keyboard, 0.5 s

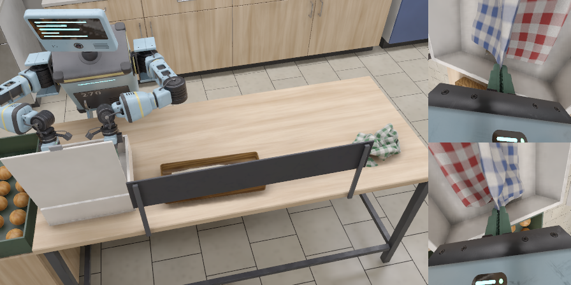R -697 1252 1111, 8 94 -33, 18 -34 -92, 3. L -460 1265 1157, 7 94 -33, -17 34 92, 3. Base. Camera 1386, -2 71 70, 100 3 0

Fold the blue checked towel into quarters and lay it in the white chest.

R> a5 f30 w28 i1 x3 L> a5 f30 w28 i1 z2
